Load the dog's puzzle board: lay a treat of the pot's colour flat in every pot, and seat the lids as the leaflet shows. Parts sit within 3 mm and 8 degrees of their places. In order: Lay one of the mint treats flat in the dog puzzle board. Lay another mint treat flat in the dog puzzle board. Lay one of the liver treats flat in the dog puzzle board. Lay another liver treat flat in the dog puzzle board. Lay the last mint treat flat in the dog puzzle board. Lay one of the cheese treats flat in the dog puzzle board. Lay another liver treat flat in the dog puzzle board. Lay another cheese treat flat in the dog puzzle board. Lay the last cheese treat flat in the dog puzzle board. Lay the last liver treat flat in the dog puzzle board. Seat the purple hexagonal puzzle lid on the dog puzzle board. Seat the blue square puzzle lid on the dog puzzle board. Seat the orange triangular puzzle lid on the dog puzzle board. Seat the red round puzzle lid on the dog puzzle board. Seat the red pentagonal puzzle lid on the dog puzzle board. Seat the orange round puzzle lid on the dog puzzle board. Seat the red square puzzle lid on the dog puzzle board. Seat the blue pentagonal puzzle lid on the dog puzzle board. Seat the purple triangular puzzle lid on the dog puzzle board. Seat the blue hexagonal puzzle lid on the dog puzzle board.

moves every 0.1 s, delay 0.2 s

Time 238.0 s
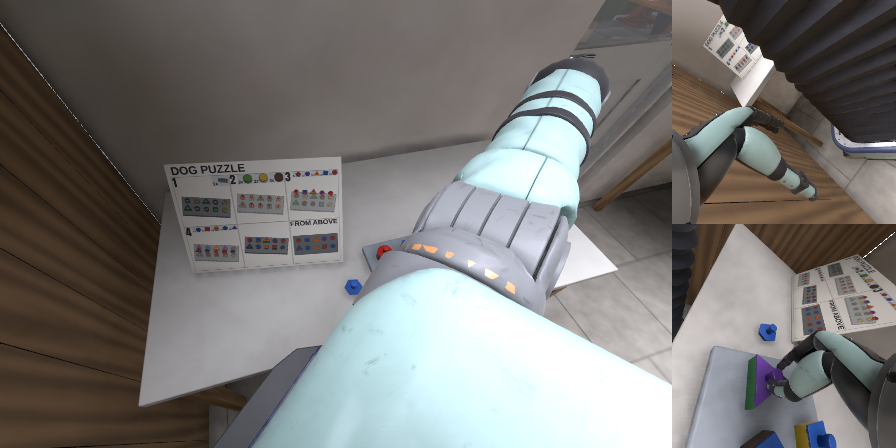C553 R543657331500600500405500532014t513520604i513556605m506538553e577543342 L437662174500600500504500400080t513510603i518411604m503410605e464565110 E445552

R479482498499484500500m500500505
R462492496499484500500m500499504
R453503495500484500500m500499503
R451511496500484500500m500499502
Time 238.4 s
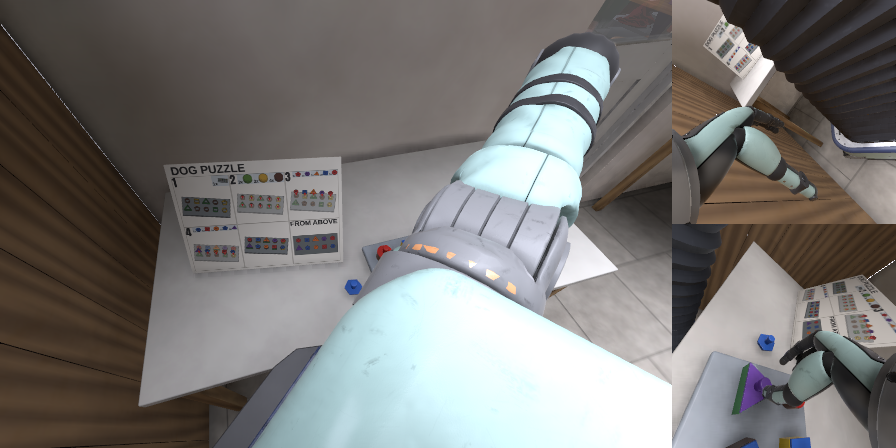C553 R537651330500600500401500513024t513514604i513564605m506538559e574537343 L437662174500600500504500400080t513510603i518411604m503410605e464565110 E445552

R459516498500483500500
R469517500500484500500
R481513502500491500500
R491508502
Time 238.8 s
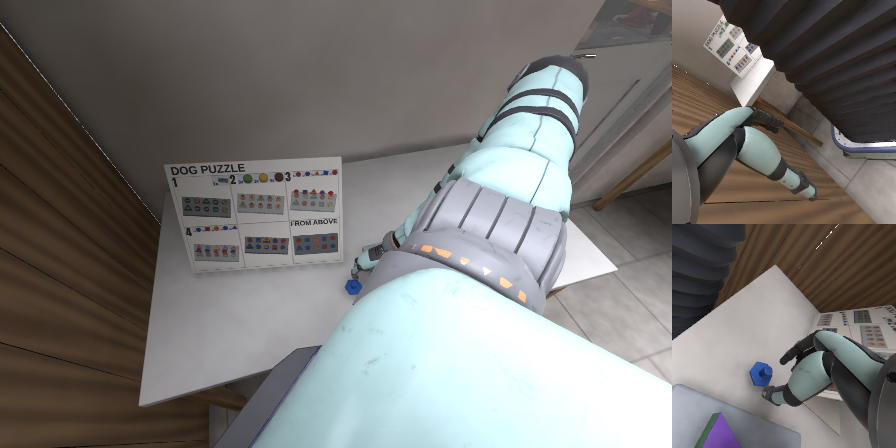C553 R519657329500600500401500488024t513514604i513564605m506537562e572549345 L437662174500600500504500400080t513510603i518411604m503410605e465565110 E445552

R497503501
R499500500
R500499500500500500500
hold
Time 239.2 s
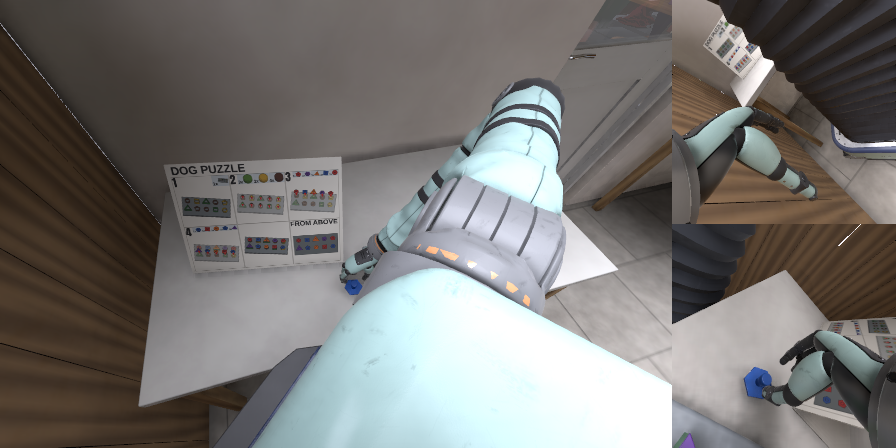C553 R515660330500600500401500483024t513514604i513564605m506537562e571553346 L437662174500600500504500400080t513510603i518411604m503410605e465565110 E445552

hold
hold
hold
R499508500t500505500i500495500
R499517500t500511500i500489500
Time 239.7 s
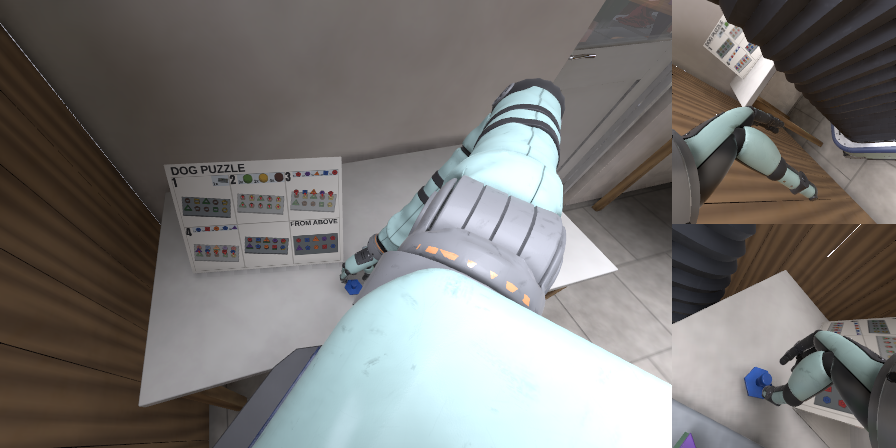C553 R515660330500600500401500483024t513514604i513564605m506537562e571553346 L437662174500600500504500400080t513510603i518411604m503410605e465565110 E445552

R500515500t500511500i500489500
R500508500t499510500i500488500
R500503501t500509500i500495500
R499501501t500499500i500497500
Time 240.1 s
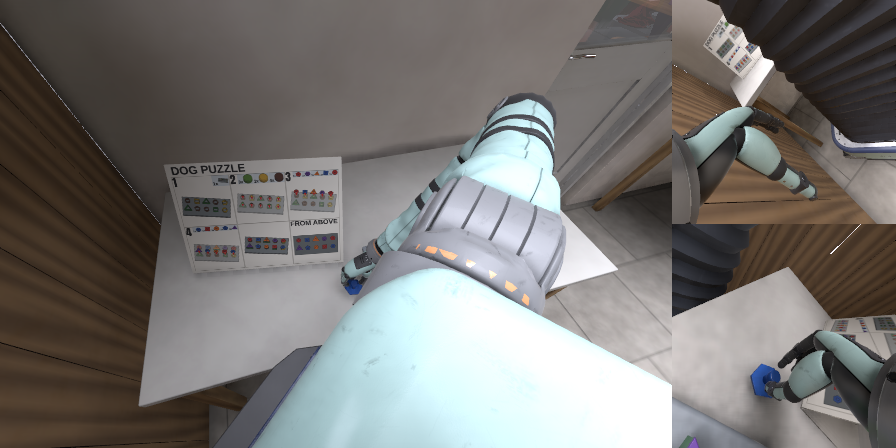C553 R515666329500600500401500483009t513523604i513554605m506537562e571559345 L437662174500600500504500400080t513510603i518411604m503410605e465565110 E445552

Rt501502499i501495498
Rt501508497i502489496m500500498
R500500500t501514495i502486494m500500497
Ri502488495
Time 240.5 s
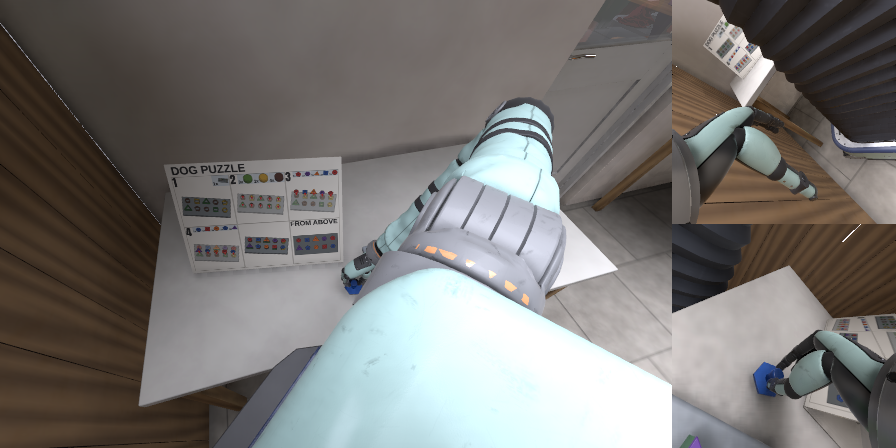C553 R515667330500600500401500483006t513525604i513550605m506537562e571559345 L437662174500600500504500400080t513510603i518411604m503410605e465565110 E445552

R500497500500501500500t501514496i502487496m500500497
R499486500500504500500
R500474501500508500500m500500497
R511468504500510500500
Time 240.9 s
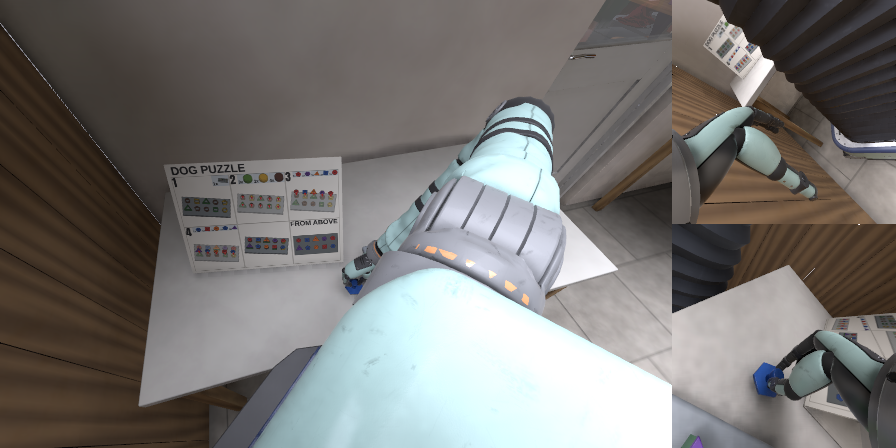C553 R515664329500600500401500486005t513526604i513550605m506537558e571557345 L437662174500600500504500400080t513510603i518411604m503410605e465565110 E445552

R523467508500510500500
R534469511500510500500i502486495m500500498
R540472513500509500500
R544476513499509500500
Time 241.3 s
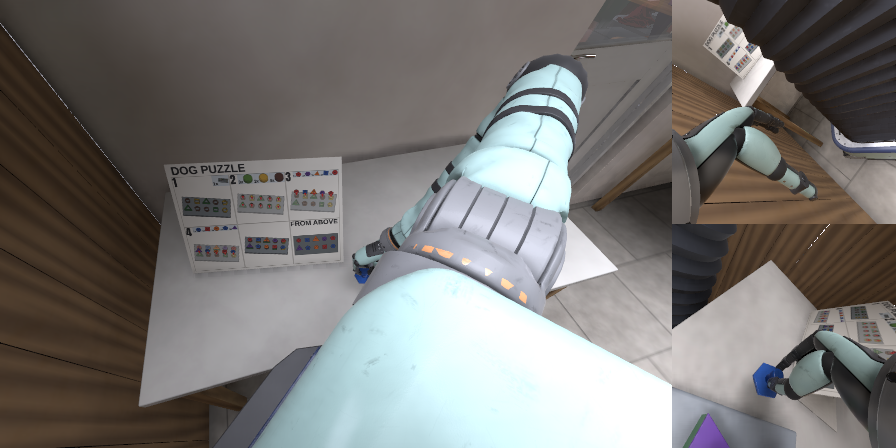C553 R524651333500600501400500501005t513526604i513550605m506537556e573540344 L437662174500600500504500400080t513510603i518411604m503410605e465565110 E445552

R546479513499509500500m500501498
R547482514499508500500
R548485513500508500500
R549488513500508500500
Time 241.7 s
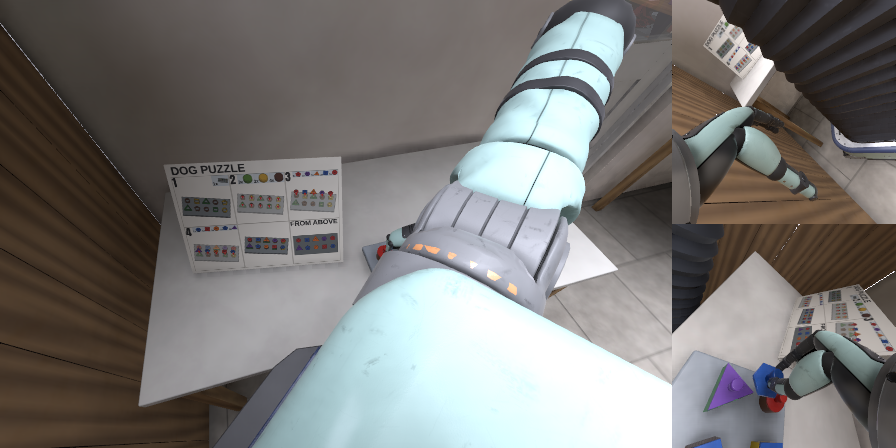C553 R544642339500600500401500514005t513526604i513550605m506538553e571526342 L437662174500600500504500400080t513510603i518411604m503410605e465565110 E445552

R550490513500508500500
R550492512500508500500
R550495512500508500500
R550498511500509499500
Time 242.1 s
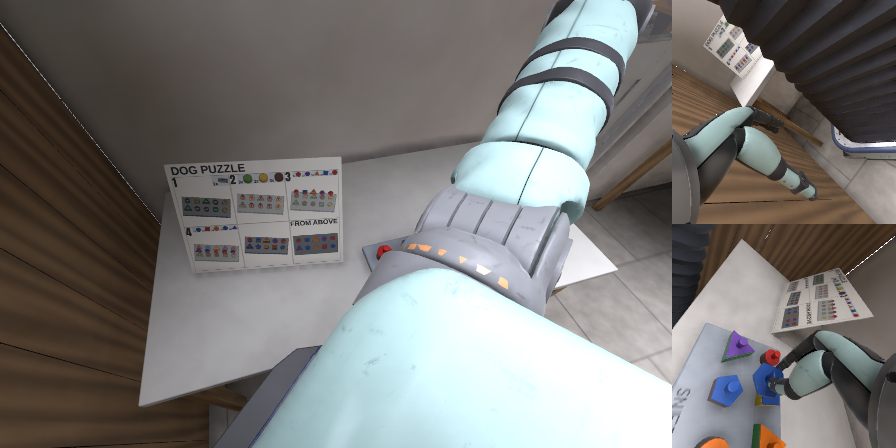C553 R566637344499600500403499526006t513526604i513550605m506538553e571524341 L437662174500600500504500400080t513510603i518411604m503410605e464565110 E445552

R550500511500509499500
R550503510500508499500
R550506510500508499500
R550509509500509499500
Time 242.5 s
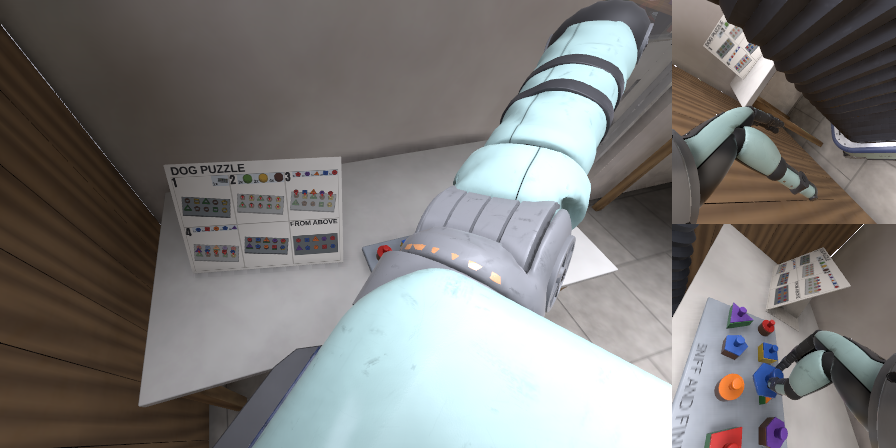C553 R589638348499600500408499538006t513526604i513550605m506538553e576532340 L437662174500600500504500400080t513510603i518411604m503410605e464565110 E445552

R549511508501510499500
R547515508501510499500
R545520507501510499500
R536522505501510499500
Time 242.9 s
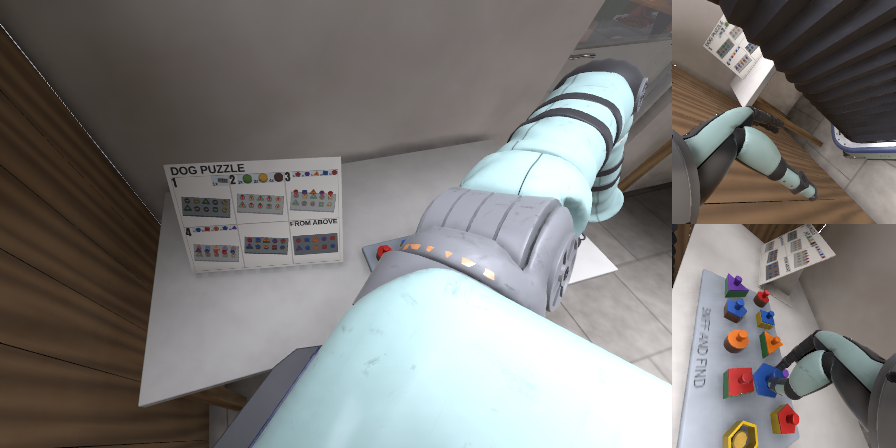C553 R610643352499600499414499551006t513526604i513550605m506538553e585546334 L437661174500600500504500400080t513510603i518411604m503410605e464565110 E445552

R525522503501510498500
R513517501
R503511500
R499505500501501499500
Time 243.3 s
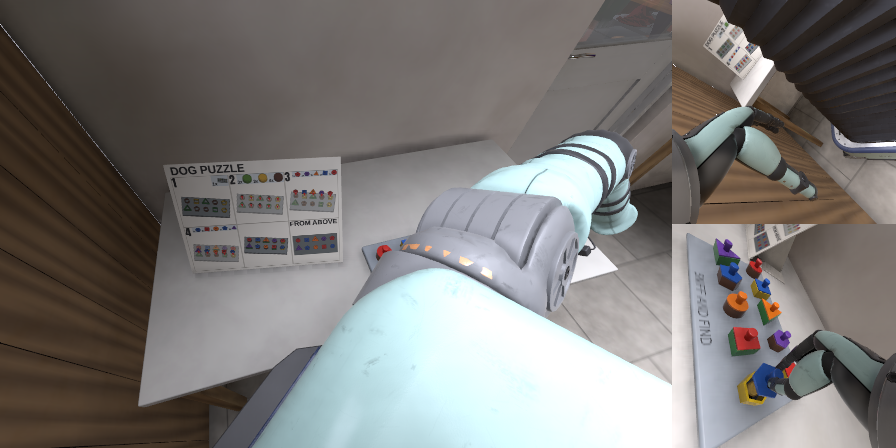C553 R622652353499600499420500560006t513526604i513550605m506538553e590563326 L436661174500600500504500400080t513510603i518411604m503410605e464565110 E445552

hold
hold
hold
hold
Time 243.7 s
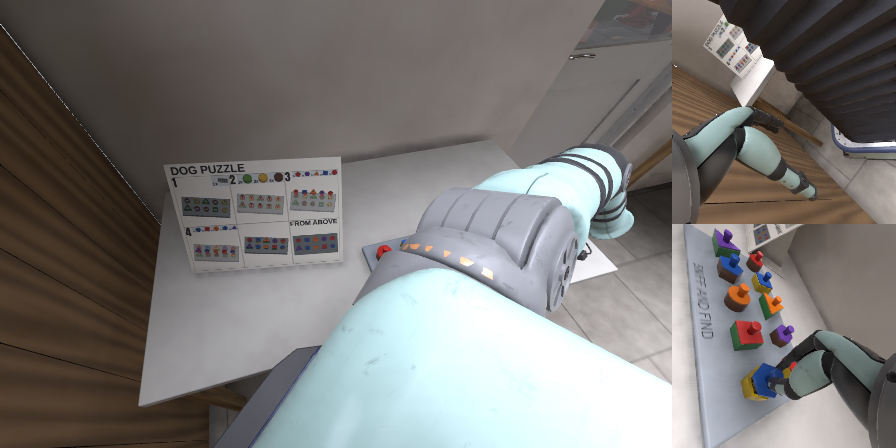C553 R623654353500600500421500561006t513526604i513550605m506538553e590564325 L437661174500600500504500400080t513510603i518411604m503410605e464565110 E445552

R498500501
R497502501500501500500
R498504501
R498505501
R499505500
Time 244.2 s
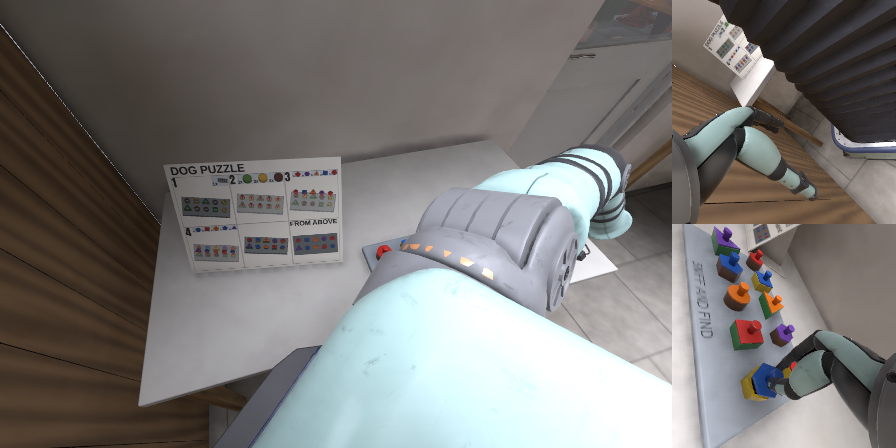C553 R622655354500600500421500562006t513526604i513550605m506538553e590566324 L437661174500600500504500400080t513510603i518411604m503410605e464565110 E445552

R499504500
R499502500
hold
hold
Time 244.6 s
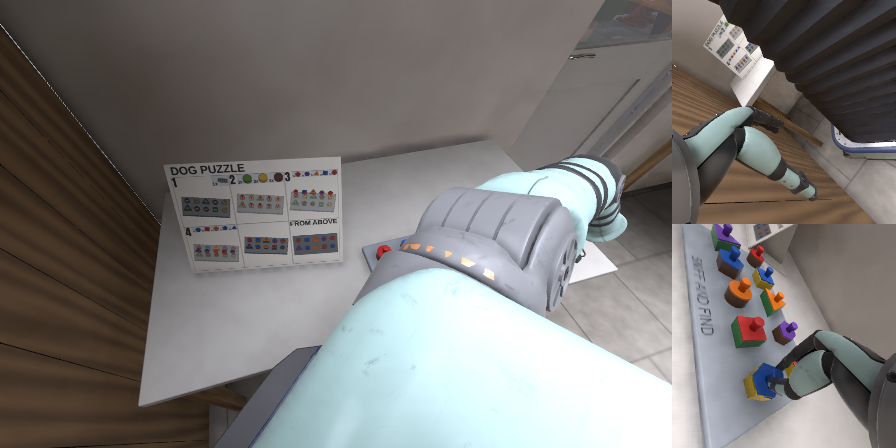C553 R622658354500600500421500562006t513525604i513549605m506538553e590569323 L437661174500600500504500400080t513510603i518411604m503410605e464565111 E445552

hold
Rt501507498i501493498
R499499500t500501500i500500501
Rt500499500i500501500
Rt500499500i500501500
Rt500498500i500502499
R499498500t500498500i500503500
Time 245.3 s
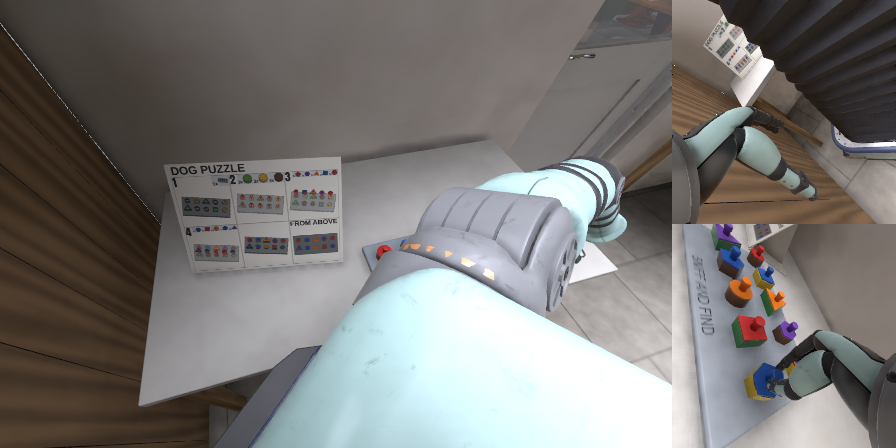C553 R622658354500600500421500562009t513523604i513551606m506538553e590568323 L437662174500600500504500400080t513510603i518411604m503410605e464565110 E445552

R499497500t500491500i500511500m500499503
R499494500t500487500i500515500
R499485500t500483500i500518500m500499506
R498475499t500485500i500516500m500499506
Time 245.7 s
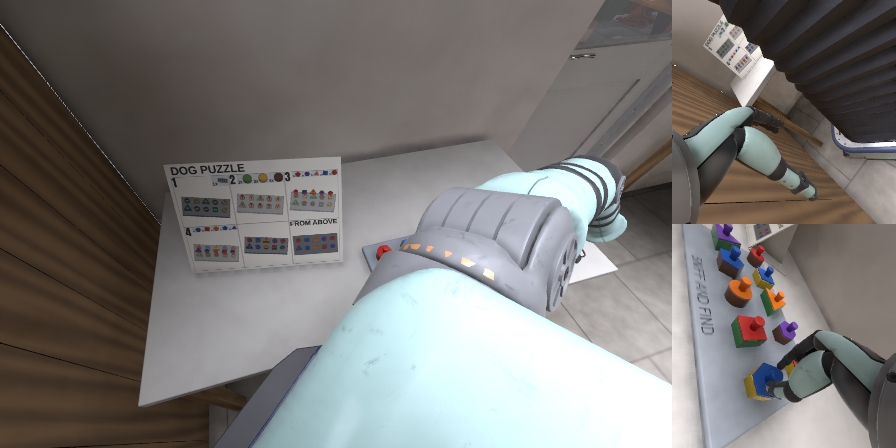C553 R622657354500600500421500562020t513516605i513560606m506537555e590567323 L437661174500600500504500400080t513510603i518411604m503410605e464565110 E445552

R493465496t500491500m499500505
R489457493499500500500m499500503
R485453490
R484453488m500500501
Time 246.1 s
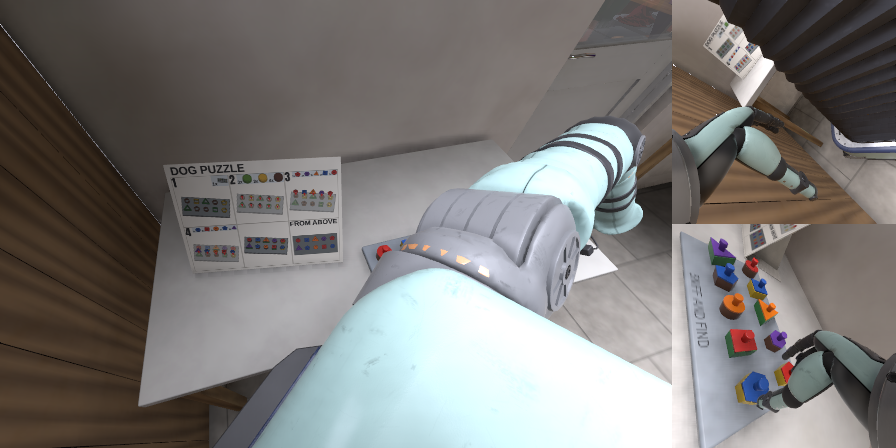C553 R620643352500600501422500562041t513502605i513576606m505536561e588550330 L436661174500600500504500400080t513510603i518411604m503410605e464565110 E445552

R486460490
R489469492
R494482496
hold
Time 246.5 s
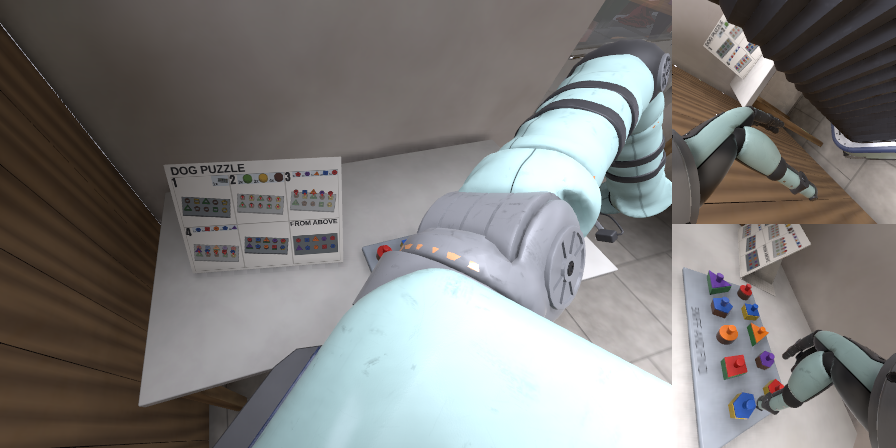C553 R615626348501600500422500562042t513502605i513576606m505536562e582534336 L437662174500600500504500400080t513510603i518411604m503410605e464565110 E445552

hold
R499499500
hold
hold
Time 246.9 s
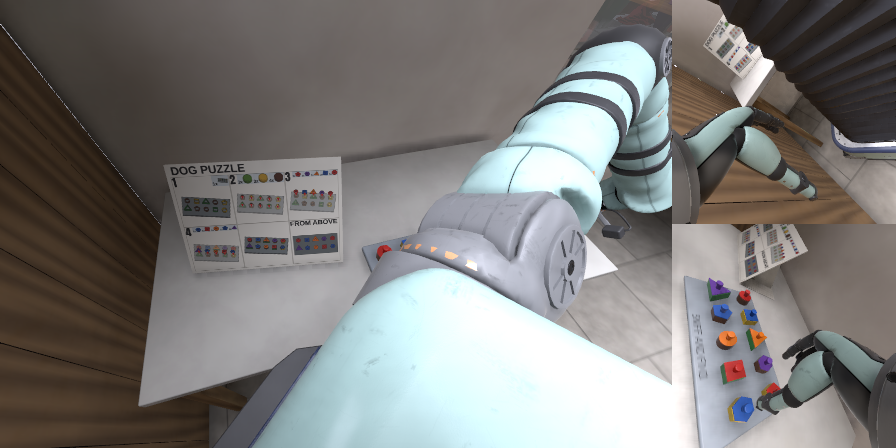C553 R614625348500600500422500562042t513502605i513576606m505536562e581533336 L437661174500600500504500400080t513510603i518411604m503410605e464565110 E445552

hold
hold
hold
hold
hold
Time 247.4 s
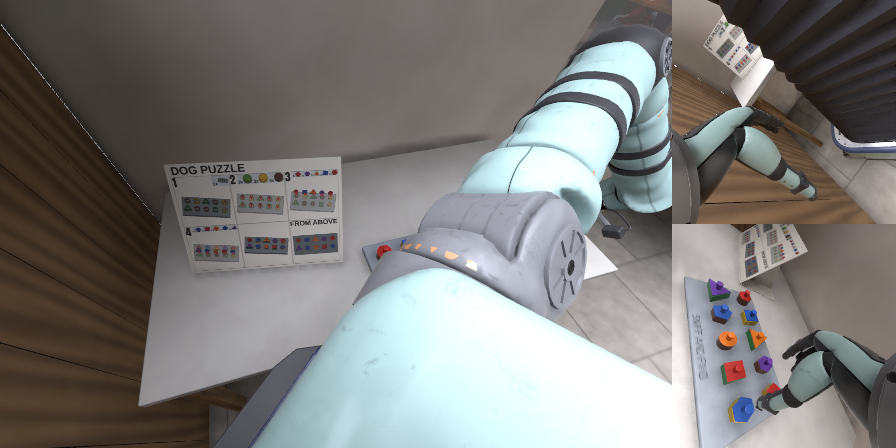C553 R614625348500600500422500562042t513502605i513576606m505536562e581533336 L437661174500600500504500400080t513510603i518411604m503410605e464565110 E445552

hold
hold
hold
hold
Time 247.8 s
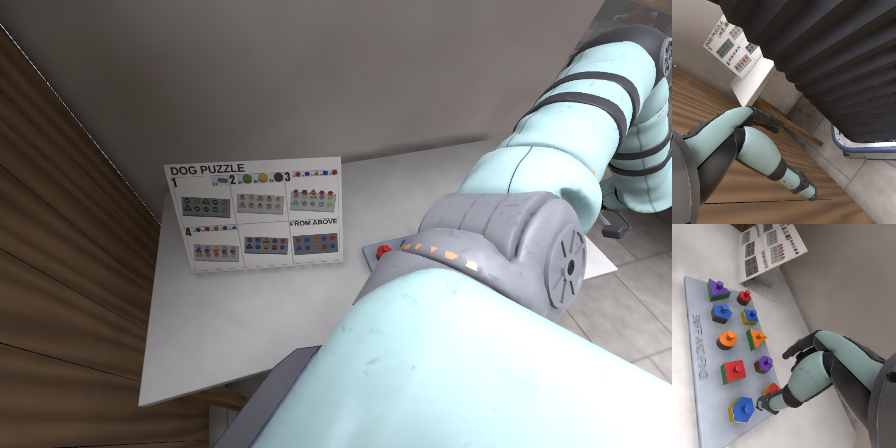C553 R614625348500600500422500562042t513502605i513576606m505536562e581533336 L437661174500600500504500400080t513510603i518411604m503410605e464565110 E445552

hold
hold
hold
hold
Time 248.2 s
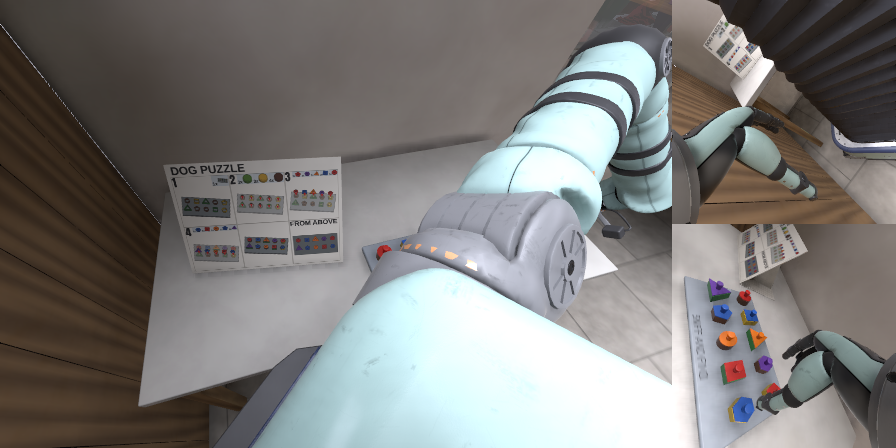C553 R614625348500600500422500562042t513502605i513576606m505536562e581533336 L437661174500600500504500400080t513510603i518411604m503410605e464565110 E445552

done
